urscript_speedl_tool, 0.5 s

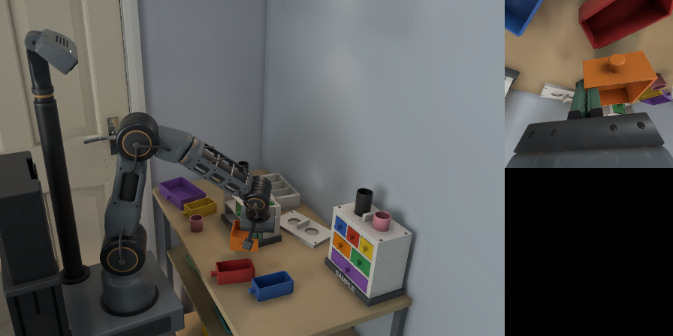R 34 751 1150, 4 93 37, -100 0 9, 2. Base. Camera 870, 1 42 91, 100 -2 0

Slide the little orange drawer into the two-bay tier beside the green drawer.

speedl(in_tool([-0.017, 0.150, 0.001, 0.23, -0.01, 0.60]), a=5)
rq_move(245)
set_base([0.000, 0.000, 0.000])
